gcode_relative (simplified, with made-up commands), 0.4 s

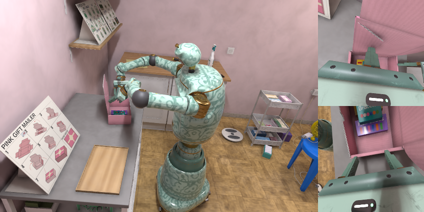R 526 -235 82, -4 43 -90, 99 14 1, 76. L 580 -45 152, 72 -16 -68, -4 -98 19, 0. Base. Camera 420 1192 877, -11 -85 -51, -99 7 10

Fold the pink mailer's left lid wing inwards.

T1 G91 G1 X0.3 Y-0.1 Z-1.7 A0.0 B0.0 C0.0 S76.3
T2 G91 G1 X5.0 Y-0.9 Z-0.5 A0.0 B0.0 C-1.4 S0.0
